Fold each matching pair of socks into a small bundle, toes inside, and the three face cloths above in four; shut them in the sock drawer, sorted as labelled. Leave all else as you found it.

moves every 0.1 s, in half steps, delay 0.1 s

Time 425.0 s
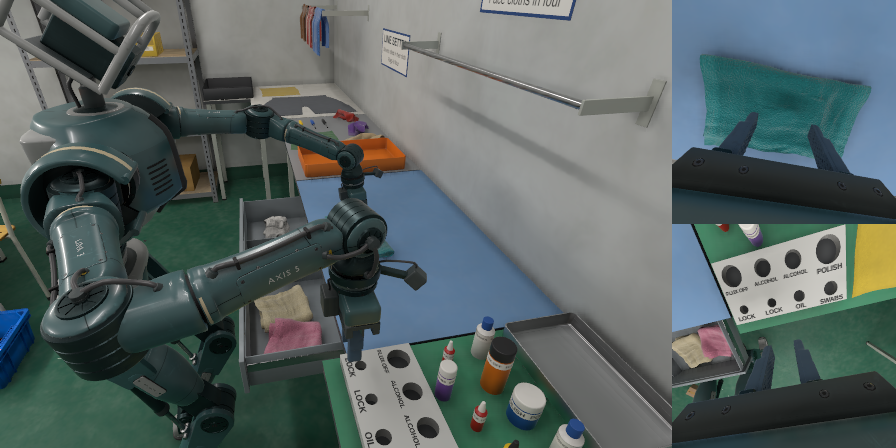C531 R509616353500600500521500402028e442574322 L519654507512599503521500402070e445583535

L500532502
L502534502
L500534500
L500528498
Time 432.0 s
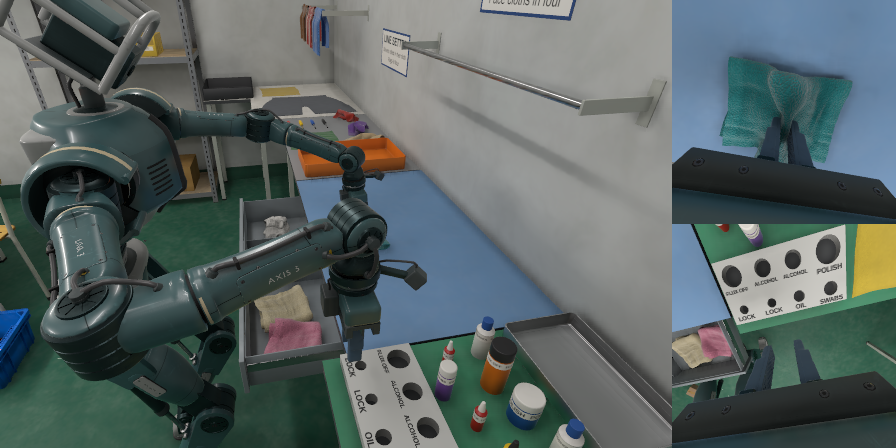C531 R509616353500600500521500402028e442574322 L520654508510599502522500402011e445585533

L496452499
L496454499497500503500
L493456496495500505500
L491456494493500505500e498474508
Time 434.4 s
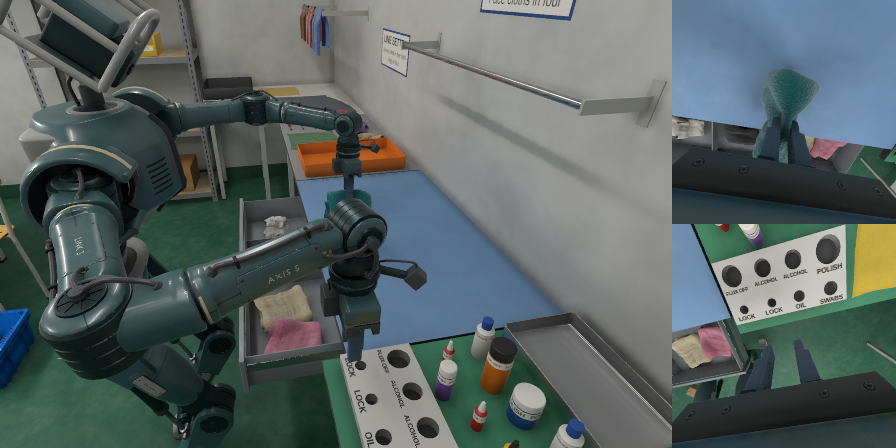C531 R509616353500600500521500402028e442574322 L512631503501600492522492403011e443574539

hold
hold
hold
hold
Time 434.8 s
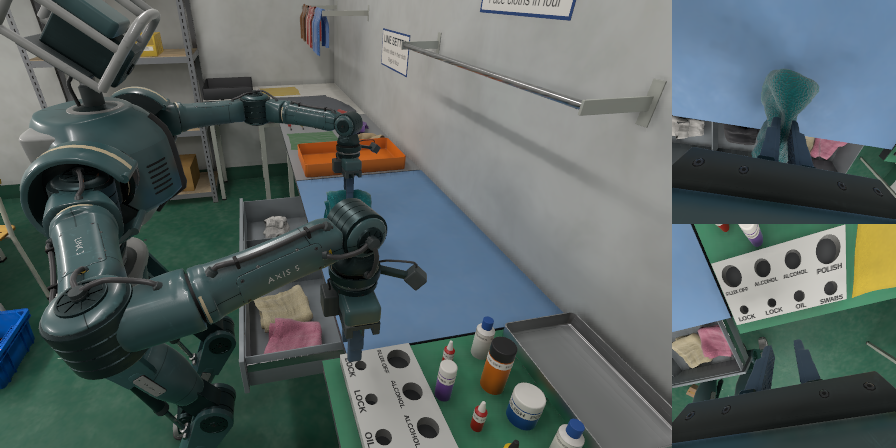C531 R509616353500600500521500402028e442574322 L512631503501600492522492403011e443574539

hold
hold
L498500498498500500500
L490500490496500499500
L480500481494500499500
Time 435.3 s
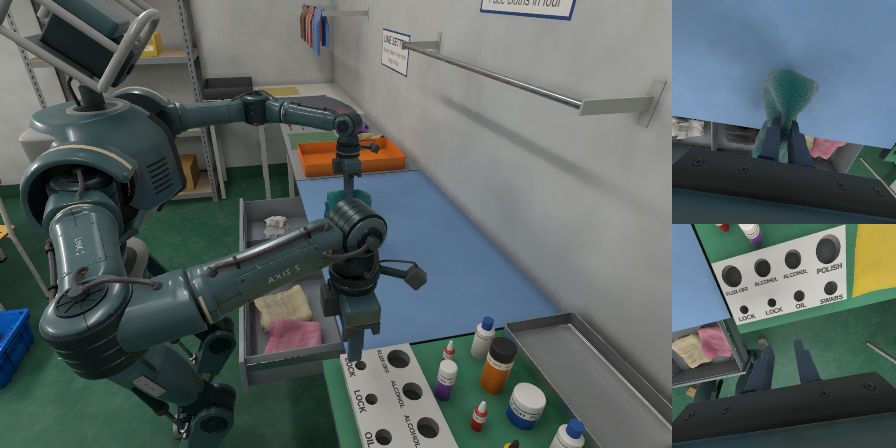C531 R509616353500600500521500402028e442574322 L512631502502600491522491403011e443574540

L472498471492500498500
L467498466490500498500
L460500458488500497500e482500527
L455500455486500497500
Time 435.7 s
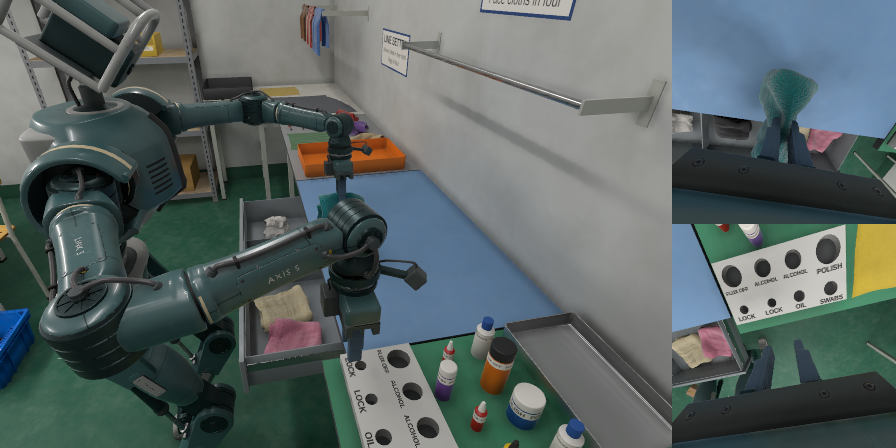C531 R509616353500600500521500402028e442574322 L504631495503599485521484404011e440575545

L451500446484500496500
L448500441482500496500
L448500439480500498500
L450500438480500498500
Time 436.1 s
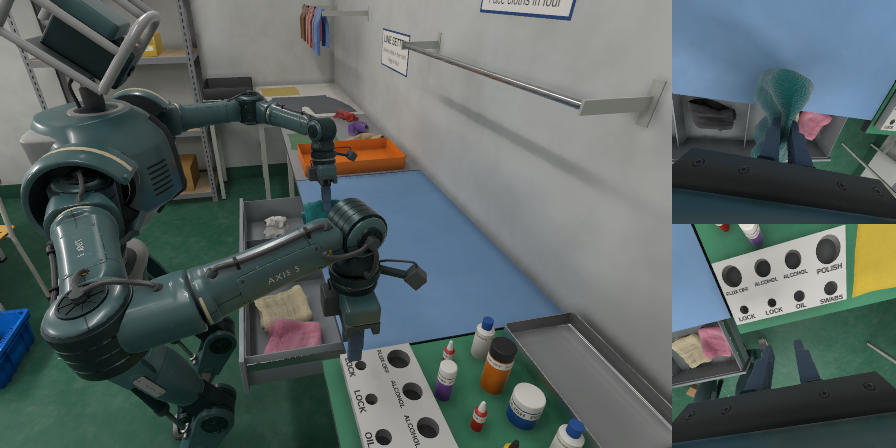C531 R509616353500600500521500402028e442574322 L495631485506597475521474406011e437576549

L453502436480500496500
L455502437480500496500
L458500439480500496500
L464500441482500496500
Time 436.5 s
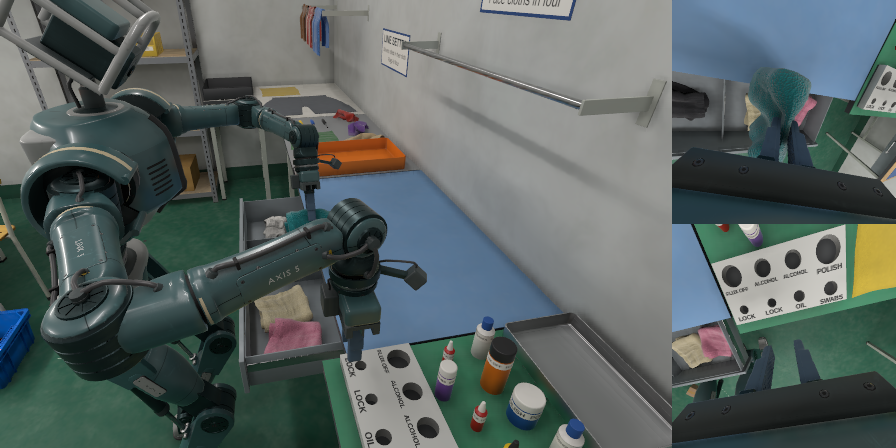C531 R509616353500600500521500402028e442574322 L485632472508592462520461410011e434580551

L468502440482500496500e501514496
L471502438480500496500e501514496
L474502441480500496500
L480502444480500498500
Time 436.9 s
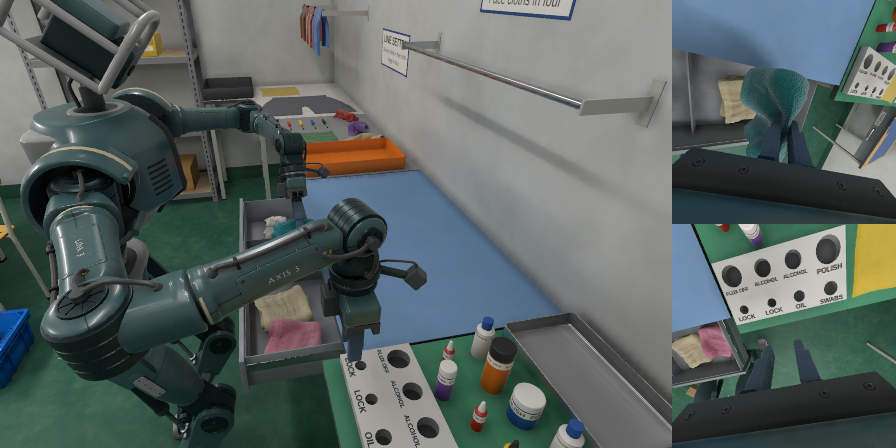C531 R509616353500600500521500402028e442574322 L479632459511586451519450416011e434583551

L486504444480500496500
L488508444480500496500
L490518444480500496497
L494530445480500496500
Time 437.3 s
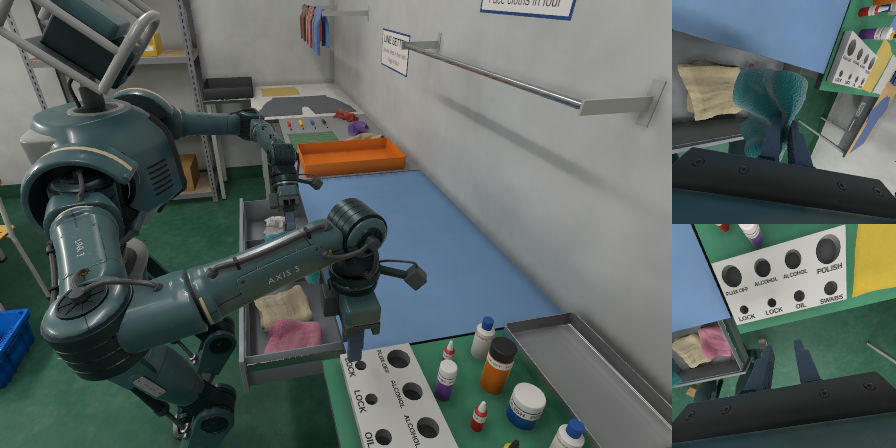C531 R509616353500600500521500402028e442574322 L475633447513579440517438423011e435589548

L496542446480500496500
L497548448482500496500
L498552452482500496500e499544475
L499550457484500496500e497540477
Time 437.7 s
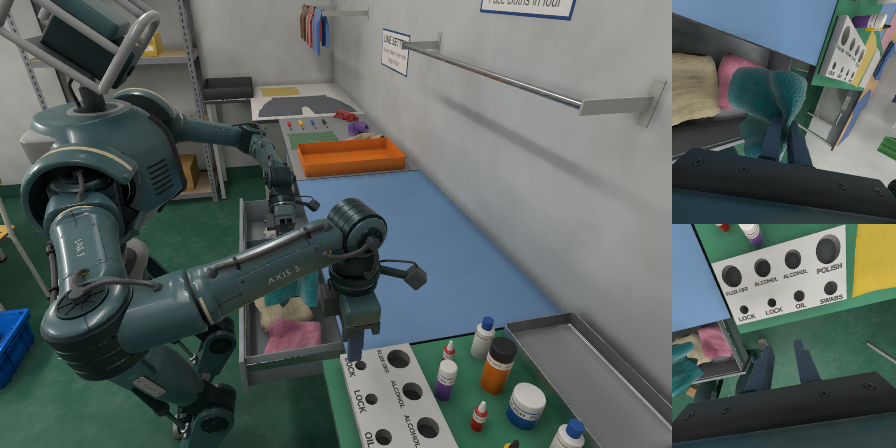C531 R509616353500600500521500402028e442574322 L475643435515569429515428433010e436600542

L502544464486500497500
L503538470488500497500
L503532476490500498500
L504526480492500498500
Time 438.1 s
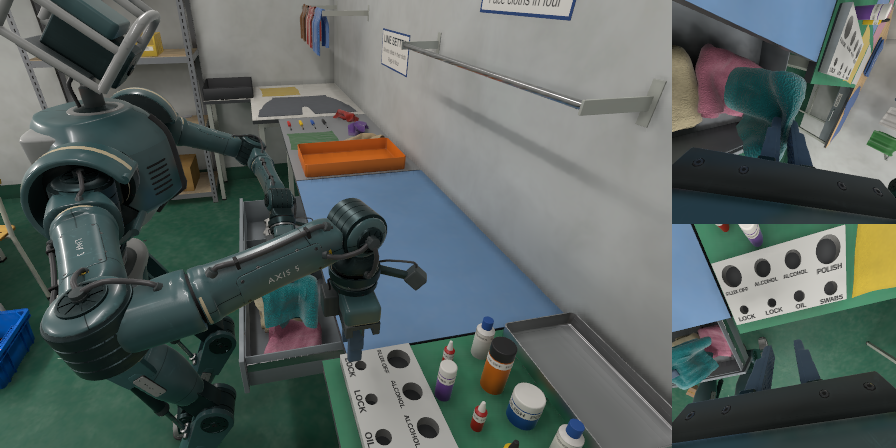C531 R509616353500600500521500402028e442574322 L475651429516563424514423438010e435606539

L503514488
hold
hold
hold
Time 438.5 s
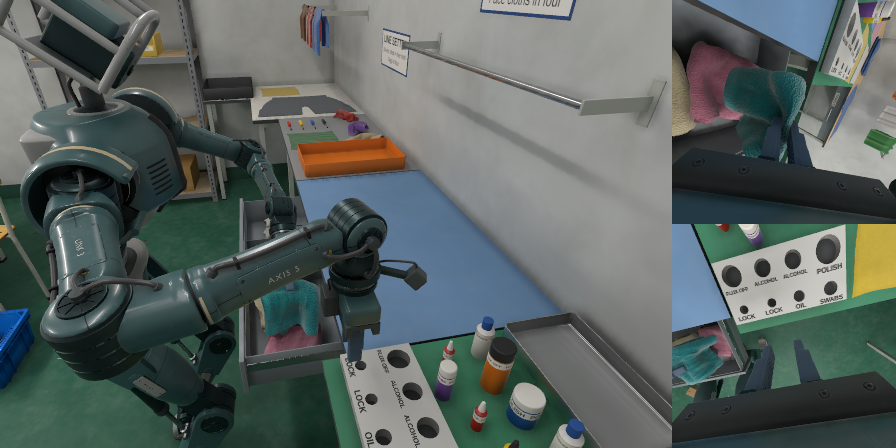C531 R509616353500600500521500402028e442574322 L475654427516562423514421440010e434609536

hold
L500500500498500498500
hold
hold
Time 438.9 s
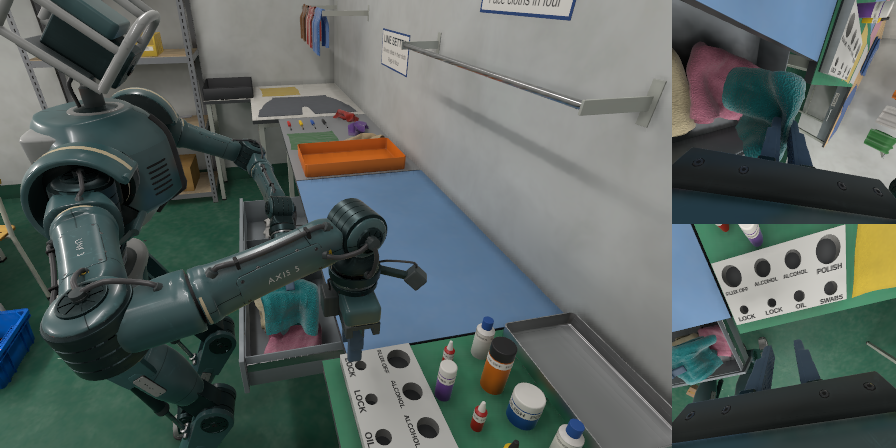C531 R509616353500600500521500402028e442574322 L475654427517561423513421440010e434609537

L500498500
hold
hold
hold
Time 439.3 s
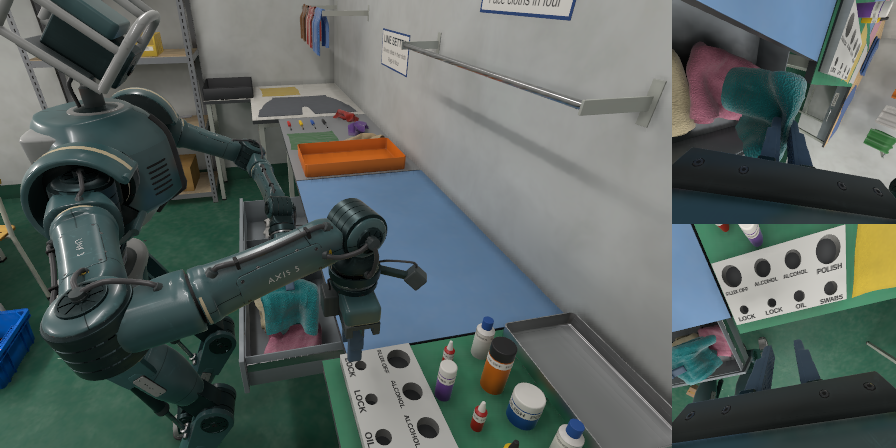C531 R509616353500600500521500402028e442574322 L475654427517561423513421440010e434609537

hold
hold
hold
hold
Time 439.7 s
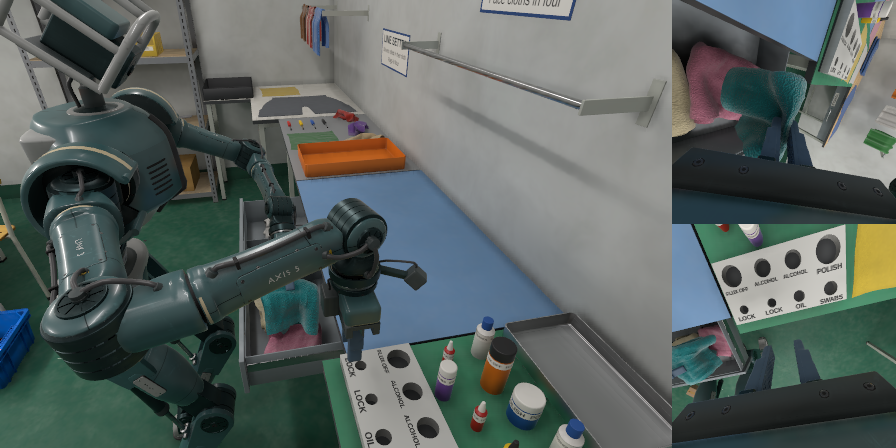C531 R509616353500600500521500402028e442574322 L475654427517561423513421440010e434609537

hold
L501508496
L501514494
L502522492
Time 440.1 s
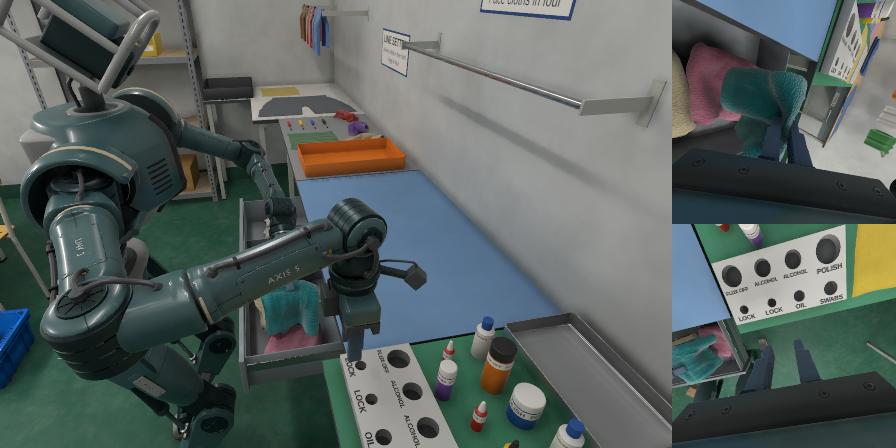C531 R509616353500600500521500402028e442574322 L475655426517561423513421440010e434610536

L504526493
L504530493
L503532495
L501532496
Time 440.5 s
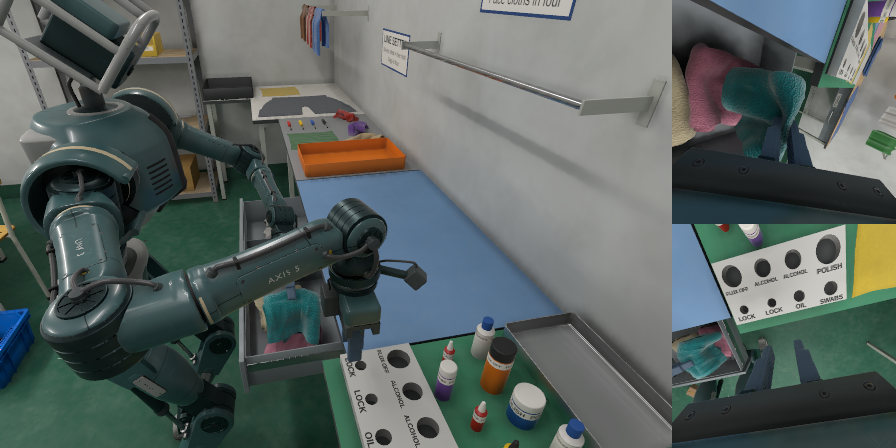C531 R509616353500600500521500402028e442574322 L476660425517561423513421440010e434612534

L500530500
L498526508
L498524518500498500500
L494522527e492498519
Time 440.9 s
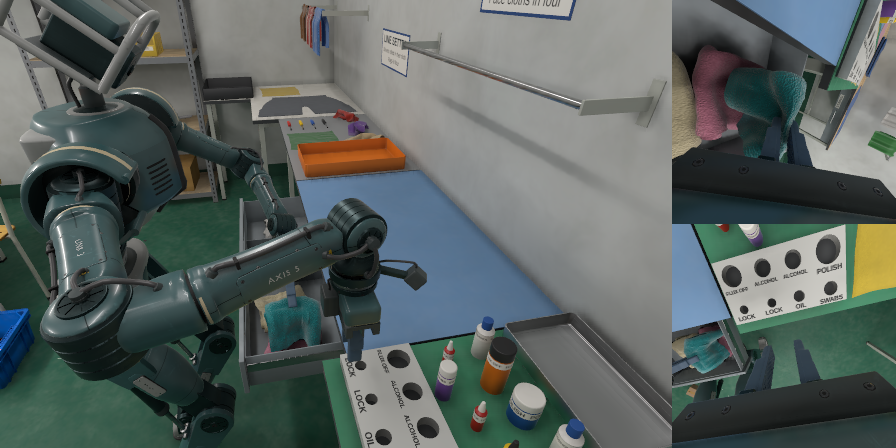C531 R509616353500600500521500402028e442574322 L476666426517561423513421440010e433615533

L492518535500500500500e490494524
L492516543502500500500e483496531
L490516545
L490516545
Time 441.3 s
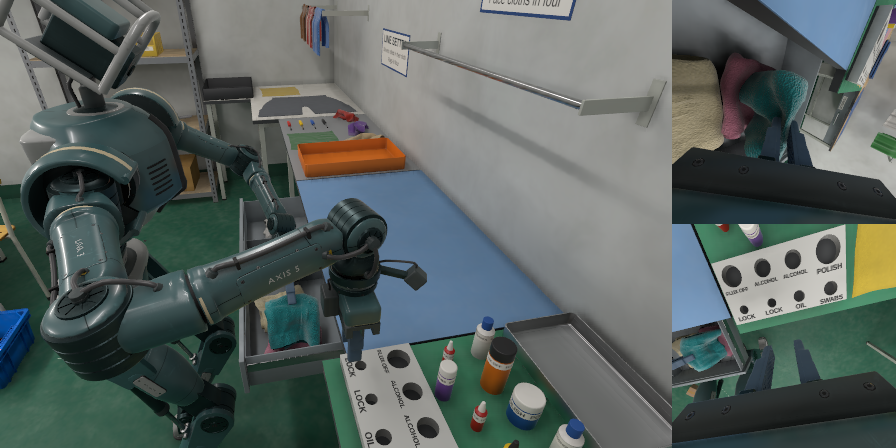C531 R509616353500600500521500402028e442574322 L474670433517562424513422439010e430615537

L491514541
L489514539502500500500
L490514537
L490514537502502500500
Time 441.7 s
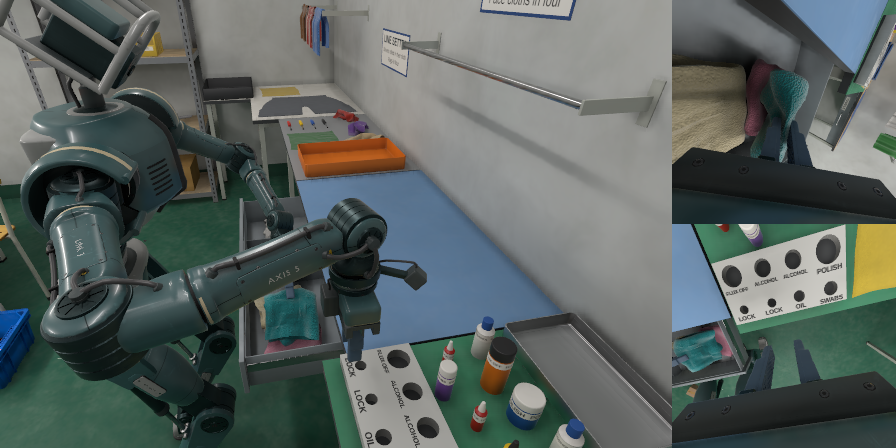C531 R509616353500600500521500402028e442574322 L472673442517563424514422438010e425615543

L492514537502500500500
L492512535502500500500
L493510531
L494508527502500500500
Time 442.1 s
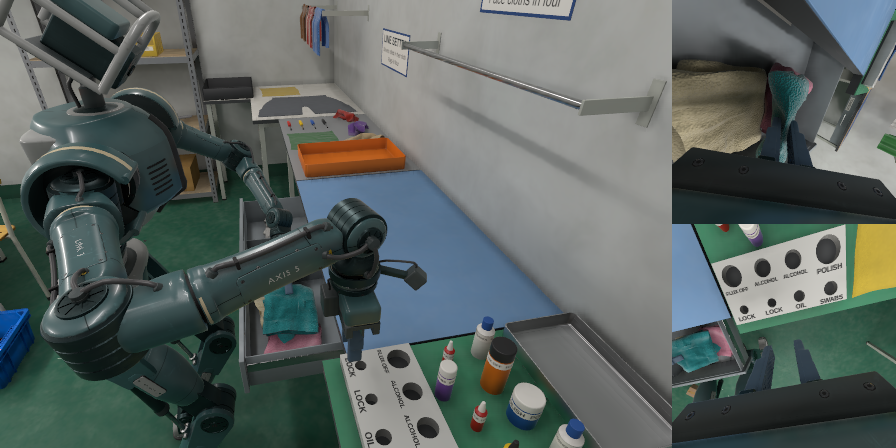C531 R509616353500600500521500402028e442574322 L471676449517564425514423437010e421614548

L493508523
L496506520e493492511
L496504516
L500502510
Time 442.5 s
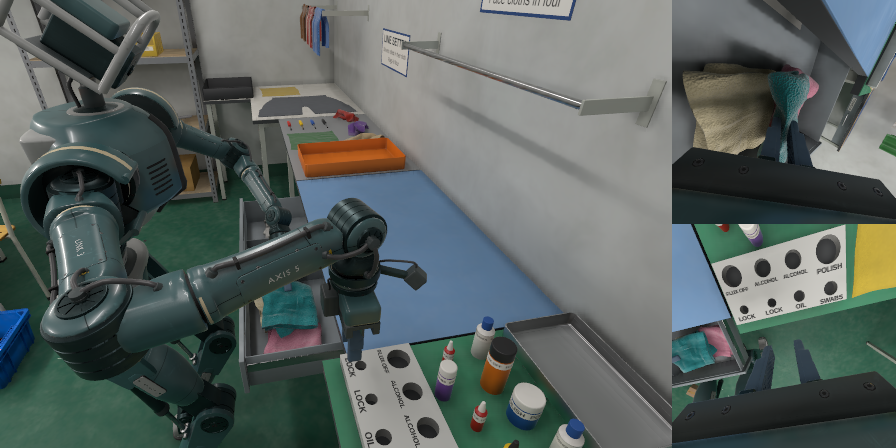C531 R509616353500600500521500402028e442574322 L469677454517565426514424437010e419614551

hold
hold
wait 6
L497502505502500500500
L493504513
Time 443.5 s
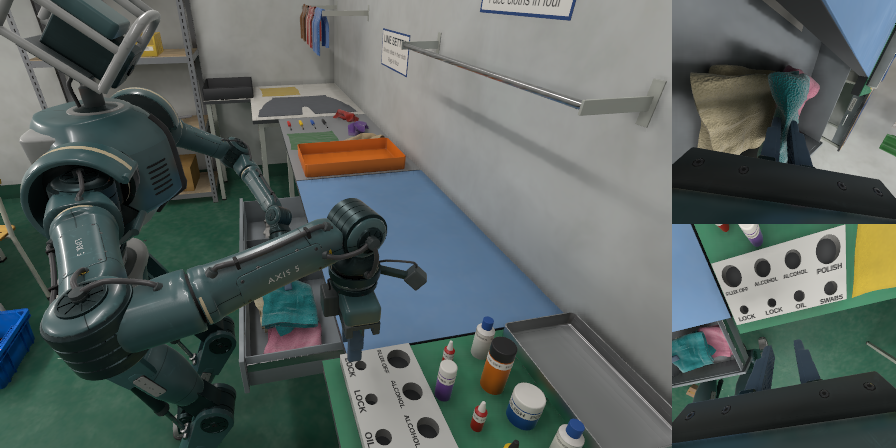C531 R509616353500600500521500402028e442574322 L469678455517565426514424437010e418613551

L491506521
L490506526502502500500
L490508528
L490508528502500500500
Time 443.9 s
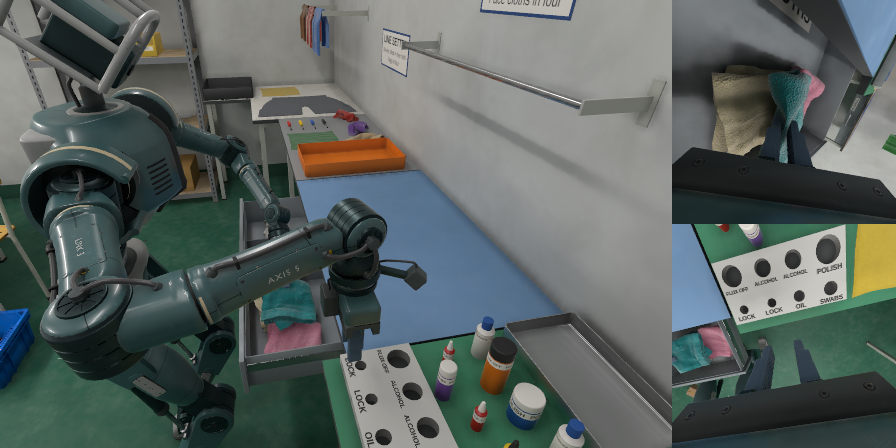C531 R509616353500600500521500402028e442574322 L467679460516566427514425435010e416613553

L488510528502500500500
L490510528504500501500
L490512528
L491512529
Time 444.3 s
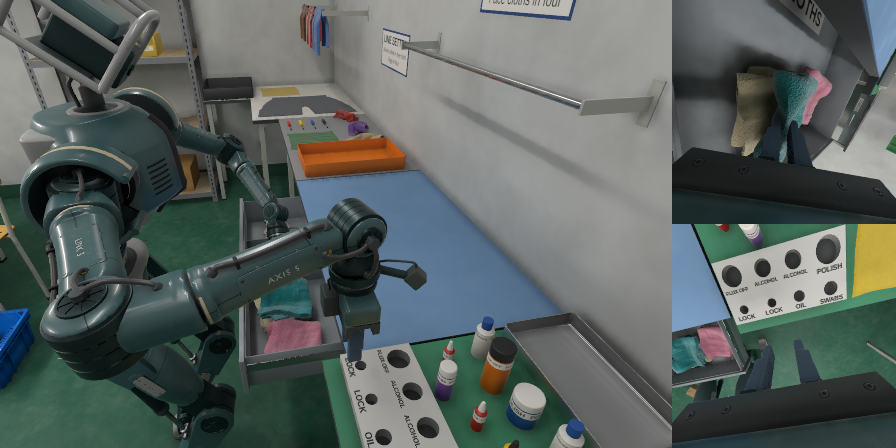C531 R509616353500600500521500402028e442574322 L465681465516568428514426434010e413612556

L493510523502500500500
L496508516
L498504508
L499502504502500500500
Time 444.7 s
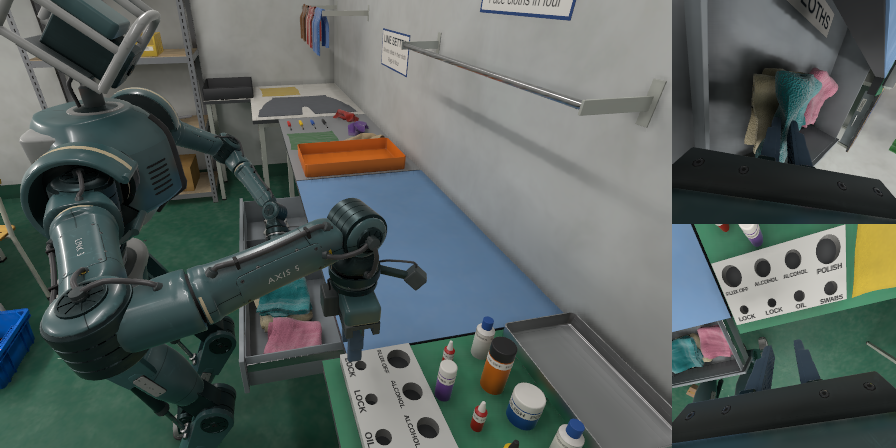C531 R509616353500600500521500402028e442574322 L464683470516568429514427433010e410612558

hold
hold
L501490496
L502480492
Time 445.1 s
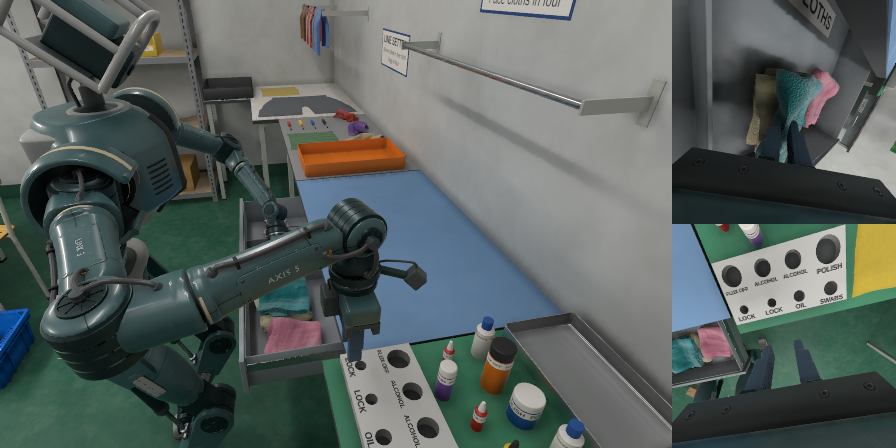C531 R509616353500600500521500402028e442574322 L464683470516569429515427433010e410612559

L502472490500500500500
L503468488
L503464486e513482505
L504460482e516480504
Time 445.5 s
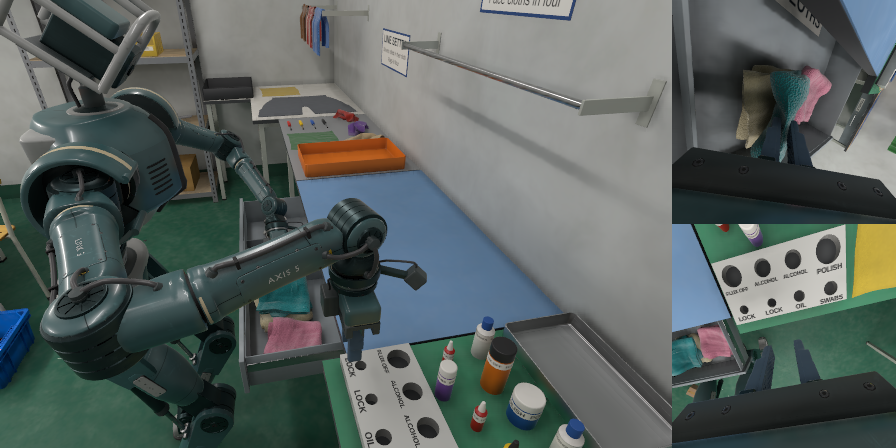C531 R509616353500600500521500402028e442574322 L464677467516568429515427433010e411610559

L505456479498500500500e516482502
L504454474
L505452468
L508450465498500500500
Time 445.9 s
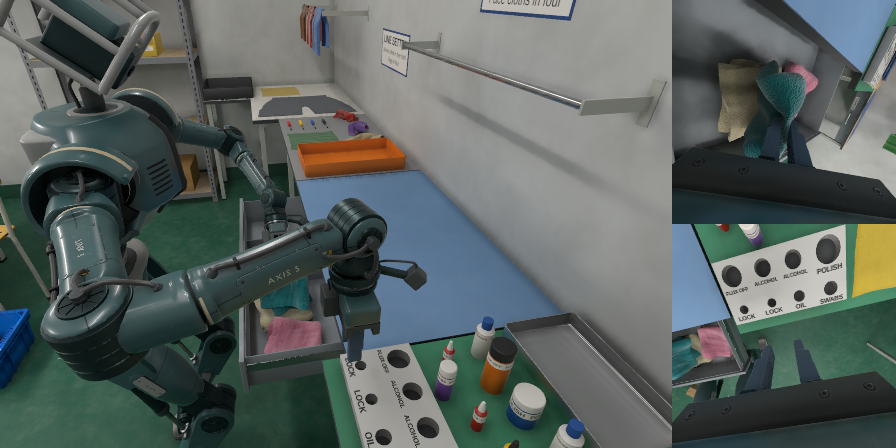C531 R509616353500600500521500402028e442574322 L465668463516568428515427434010e414606560

L509452461
L507456459498500500500
L508458455
L509460451498500500500
